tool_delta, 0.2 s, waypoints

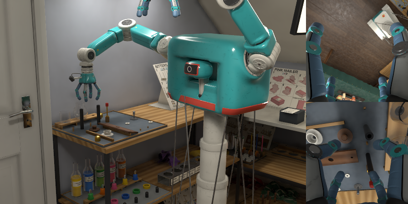R -323 461 1972, 1 100 -3, 9 3 100, 73, tips 0 -43 123, 43 0 123, 0 43 123, -43 0 123. L 19 29 1243, 0 100 0, -61 0 80, 126, tips 0 73 123, 73 0 123, 0 -73 123, -73 0 123. Base. Camera 1493, 0 24 97, 100 0 0

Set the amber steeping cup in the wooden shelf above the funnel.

R495521501498501495501t500500500i500500500m500500500 L501499501500500500500m500500500 B500500500
